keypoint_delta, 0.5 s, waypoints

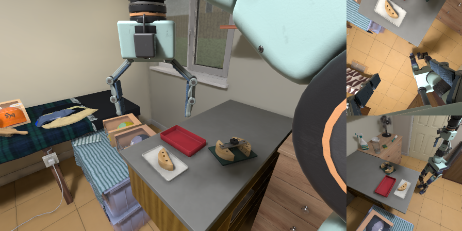R -43 167 332, 0 100 0, 100 0 -6, 138. Base. Camera 1602, 0 46 89, 100 0 0

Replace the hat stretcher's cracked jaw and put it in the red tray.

R500500500500500501500500500 B546421570
